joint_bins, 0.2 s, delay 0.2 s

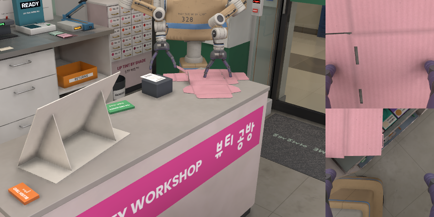R joints 109 37 -117 124 -64 -17 -96, 403 -239 36, 34 5 -94, 0 -100 -6, 126, tips 0 -73 147, 0 74 146. L joints 101 -13 -126 47 -62 24 -114, 514 68 16, 14 0 -99, 0 -100 0, 126, tips 0 74 146, 0 -74 147. Torso joints 483. Base. Camera 2619 -376 775, -91 6 -41, 6 100 0

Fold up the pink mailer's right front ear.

127 124 133 128 130 130 134 255 128 128 128 128 128 128 128 128 128 128 128 128 128 236 128 129 128 128 128 128 128 128 128 128
